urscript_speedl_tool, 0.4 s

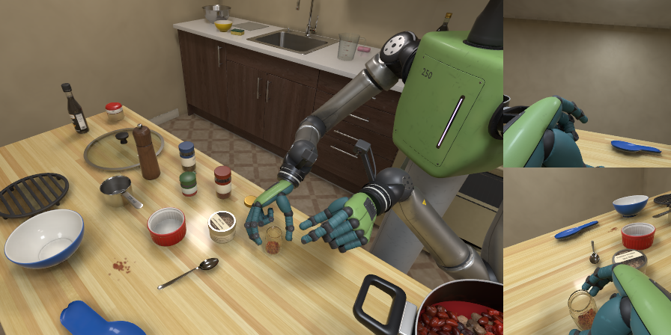R 63 541 434, 12 67 -74, -99 1 -16, 57, tips 15 11 125, 24 83 125, 6 82 125, -10 41 61, -22 40 55. L 111 411 344, -88 46 -16, 14 55 82, 46, tips 15 -5 125, 16 -89 126, 6 -43 74, -10 -40 66, -22 -39 60. Camera 581, 1 61 79, 100 -2 0

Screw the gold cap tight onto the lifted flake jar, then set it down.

speedl(in_tool([0.000, 0.000, -0.030, 0.02, 0.00, -0.05]), a=5) # right
rq_move(98) # right
set_thumb([0.000, 0.000, 0.000]) # right
set_index([0.000, 0.000, 0.000]) # right
set_middle([0.000, 0.000, 0.000]) # right
set_ring([0.000, 0.001, 0.006]) # right
set_little([0.003, -0.006, 0.009]) # right
speedl(in_tool([0.000, 0.000, 0.000, 0.00, 0.00, 0.00]), a=5) # left
rq_move(133) # left
set_thumb([0.000, 0.000, 0.000]) # left
set_index([0.000, 0.000, 0.000]) # left
set_middle([0.000, 0.000, 0.000]) # left
set_ring([0.000, 0.000, 0.000]) # left
set_little([0.000, 0.000, 0.000]) # left
